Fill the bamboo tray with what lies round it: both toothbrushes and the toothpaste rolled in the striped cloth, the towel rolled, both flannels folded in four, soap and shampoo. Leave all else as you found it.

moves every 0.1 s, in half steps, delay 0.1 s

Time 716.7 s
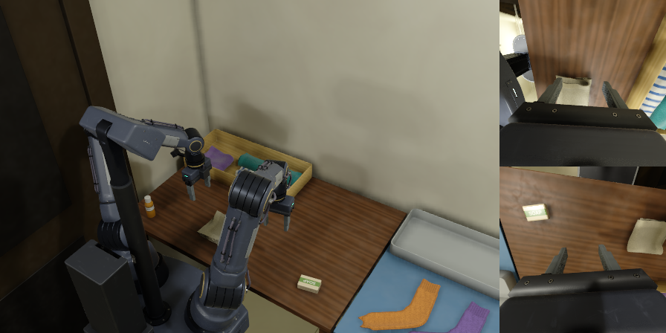C539 R507803551500600500408500540060e491706484 L440812604501600499556500583078e376715579

L544536448
L542538449
L539540451501500502500
L534540457
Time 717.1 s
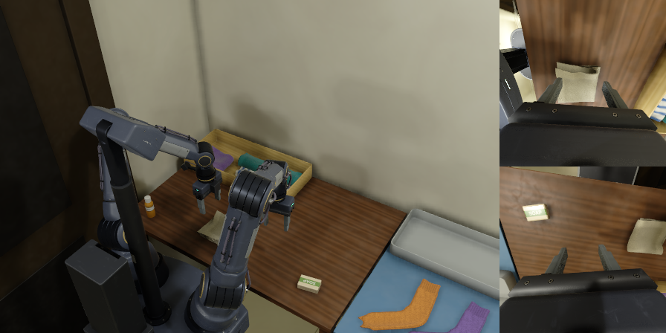C539 R507803551500600500408500540060e491706484 L449820594500600500556500583078e385718583

L524536468
L516532477
L511530485
L509528489
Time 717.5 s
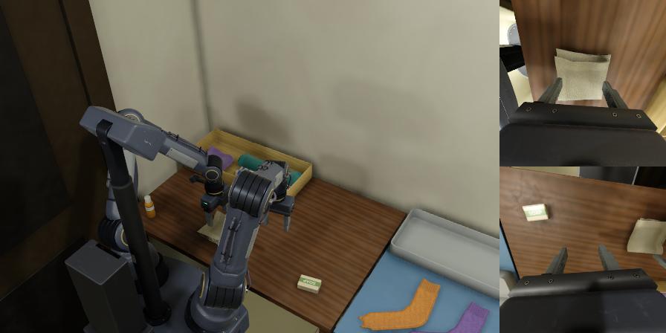C539 R507803551500600500408500540060e491706484 L455828587499600500556500583078e394720586

L506528491e519516516
L503524493
L502520496
L502518496
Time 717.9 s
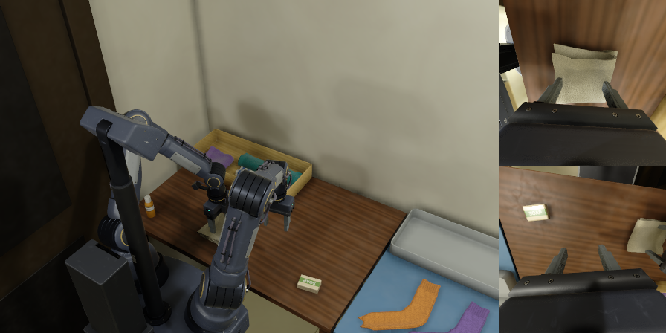C539 R507803551500600501408500540060e491706484 L457834585499600500556500583078e398723588

L501518497
L499514498
L499510498
L499506498
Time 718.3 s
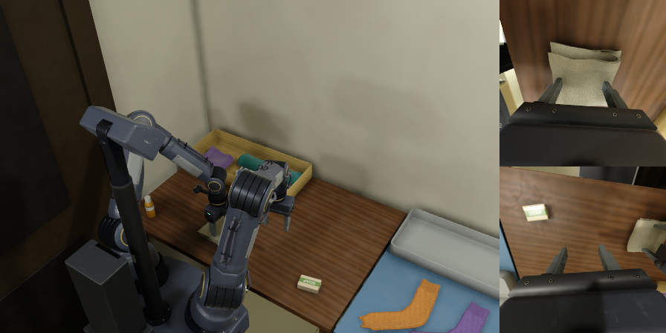C539 R507803551500600500408500540060e491706484 L457837585500600500556500583078e401725590

L497504499
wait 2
L499500498
hold
L499504498
hold
